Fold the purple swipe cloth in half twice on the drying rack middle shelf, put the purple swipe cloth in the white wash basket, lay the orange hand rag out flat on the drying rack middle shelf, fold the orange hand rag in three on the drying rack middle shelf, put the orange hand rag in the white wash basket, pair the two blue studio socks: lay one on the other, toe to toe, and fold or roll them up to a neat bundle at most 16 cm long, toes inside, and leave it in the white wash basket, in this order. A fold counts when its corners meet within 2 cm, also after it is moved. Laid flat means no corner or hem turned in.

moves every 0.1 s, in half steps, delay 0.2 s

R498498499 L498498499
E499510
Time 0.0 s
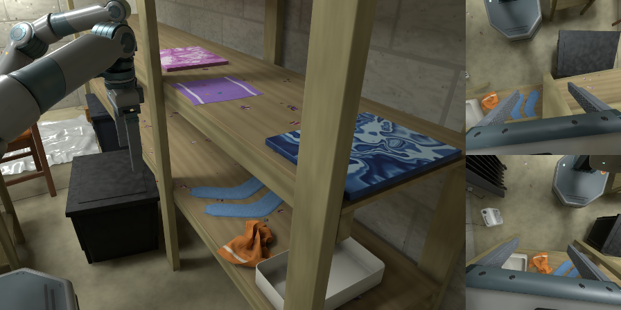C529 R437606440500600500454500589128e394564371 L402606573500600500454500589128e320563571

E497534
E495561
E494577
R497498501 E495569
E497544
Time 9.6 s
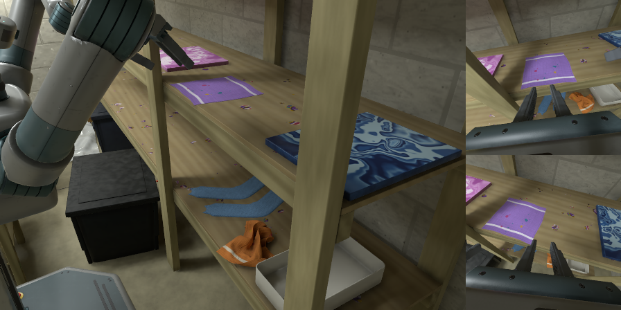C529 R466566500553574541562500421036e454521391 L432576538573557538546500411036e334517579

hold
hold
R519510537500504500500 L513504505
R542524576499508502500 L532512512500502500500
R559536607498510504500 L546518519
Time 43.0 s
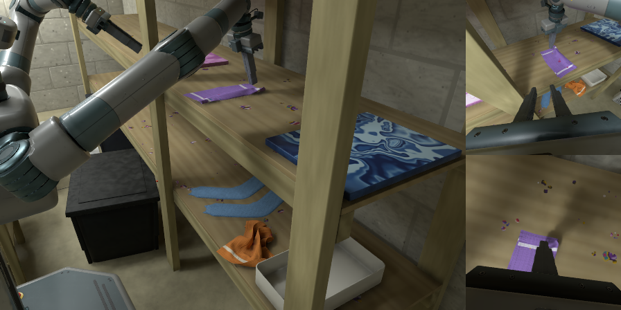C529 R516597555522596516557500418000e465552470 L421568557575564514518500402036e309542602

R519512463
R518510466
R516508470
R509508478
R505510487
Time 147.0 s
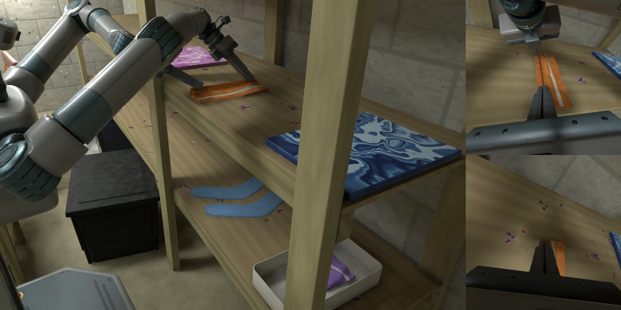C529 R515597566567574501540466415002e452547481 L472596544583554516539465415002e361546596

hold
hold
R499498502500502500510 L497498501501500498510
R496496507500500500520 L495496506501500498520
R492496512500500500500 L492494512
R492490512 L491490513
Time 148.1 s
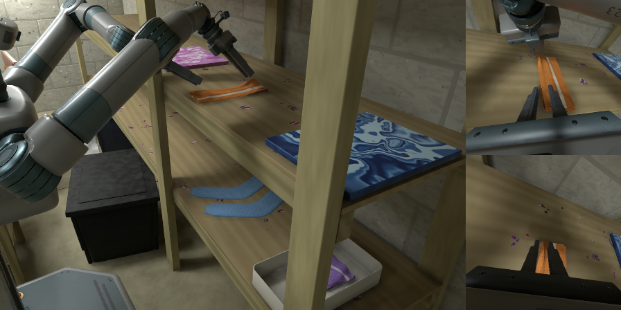C529 R513592570566575503541468414022e449548484 L470592548582554518539468414026e357544597

R468462432492450503500 L418442489522510518504
R464470418490442502500 L407446488524512519500
R459476418487438502500 L404450489526512520500e431456482
R456482425483438502500 L408456495522512518500e430466486
R455488434478440500500 L415462499517512515500
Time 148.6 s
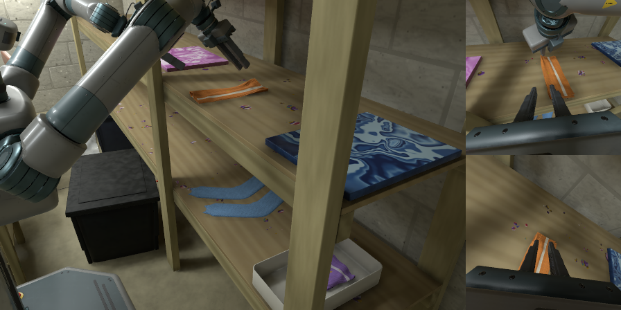C529 R507583558561576521565467432025e456535463 L454579548577560521536487408034e344534593

R453494447471442494500 L422468507511510510500
R451500459464446491500 L430474513504510505503
R449504469462448487500 L437480521501510503500
R448510475460450486500 L441484526500510500500
R448512478460450486500 L444486525500510500500
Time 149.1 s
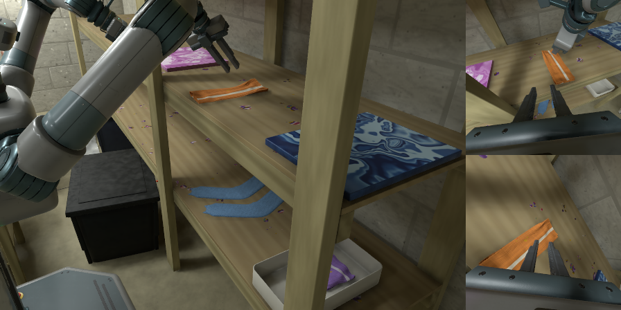C529 R497581546552580530585454474025e463530441 L436571549574564521528499404037e328531593

R448512478460450486500 L447488524502510501500
R447510477463450485500e490490502 L447486524502510501500e438536524
R450510479464452486500e487490502 L450486523500510500500e440536521
R464506483473466491500 L462490516
R480504490
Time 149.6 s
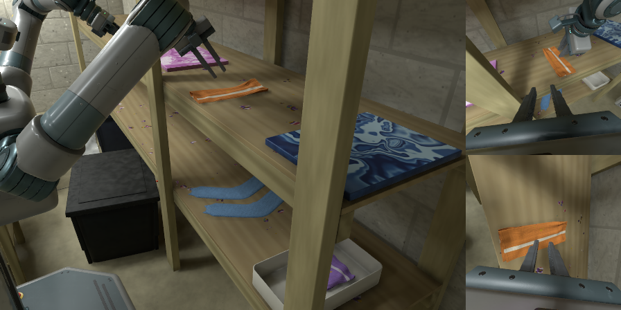C529 R486584541551582526580444522025e461529439 L424569555575564516521500402037e314539600

hold
hold
R499498497500500500500 L500498496
hold
hold
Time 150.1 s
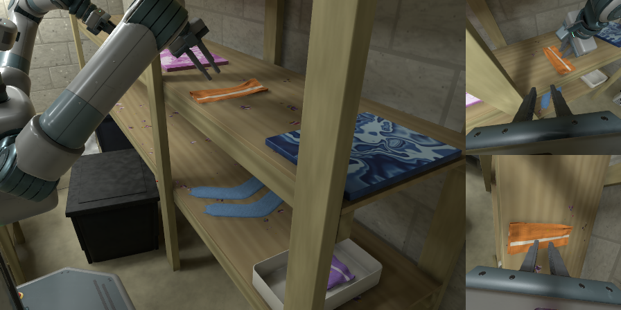C529 R483585540550583524575444536025e460527439 L421568557576564514519499402037e308542602

hold
R499498497 L499496497
hold
hold
hold
R499524497503498495500
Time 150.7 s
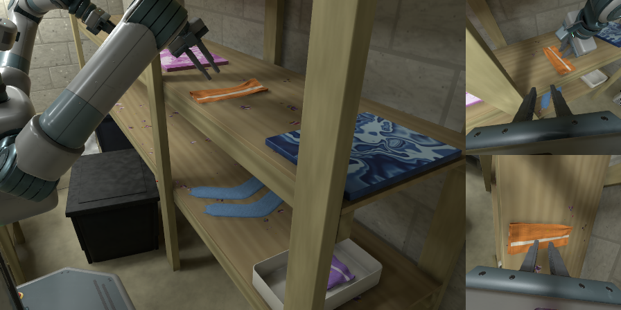C529 R482585540551583524574444536025e460527440 L421568557576564514519499402037e308542602

R501548498506498489500
R501562498506498489500
R502556496504498493500
R501544498
R499534497
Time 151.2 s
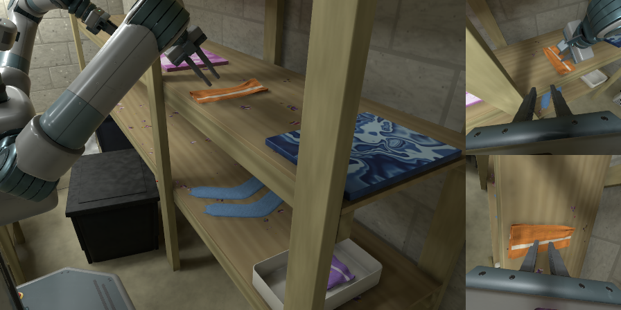C529 R482591540554580526572440536025e461528439 L421567557576564514519499402037e308542602

R499522497
R497510496
R486502488
R472502481
R462502473500500500500
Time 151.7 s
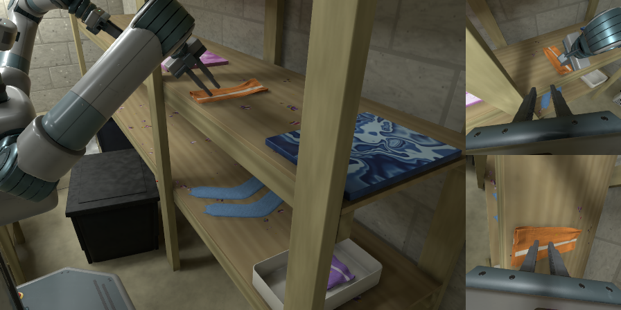C529 R483598540555579527570439536025e463531440 L421567557576564514519499402037e308542602

R458502472e488482489
R457502471
R457498473500500500500
R466476478505500491500
R469454482510500480511
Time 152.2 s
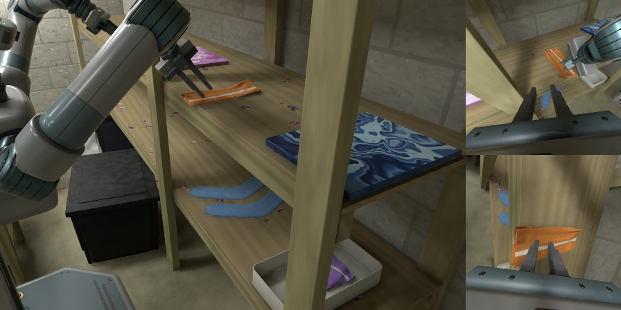C529 R475598536556578528570438535024e461527437 L421567557576564514519499402037e308542602

R451450472516500470500
R425464461518500464522
R408486452519500463500e422444511
R407504449520498461535e414450532
R424534456523492456500
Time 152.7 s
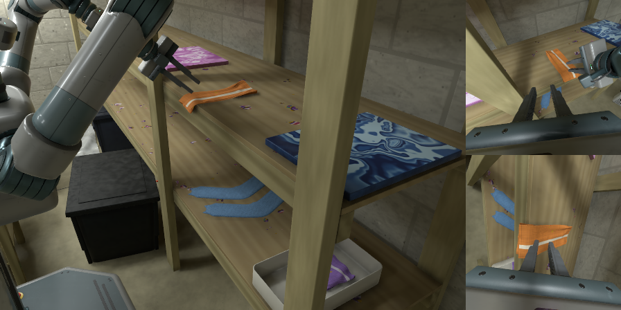C529 R465592531567566533559425530025e453519435 L421568557576564514519499402037e308542602

R445554467524486454500
R467548481517488468500
R484524492510492485500
R496506495504498497500
hold
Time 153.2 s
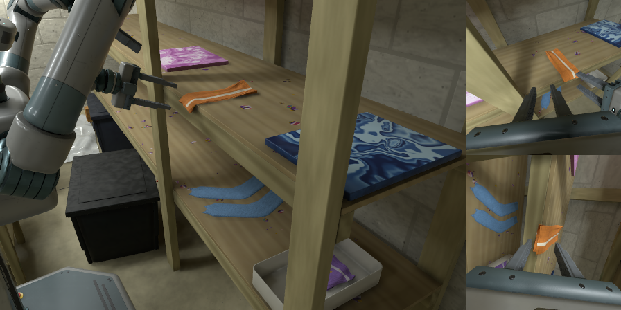C529 R450598523581536547531407519060e437513449 L421568557576564514519499402037e308542602

hold
R499498497
hold
hold
hold
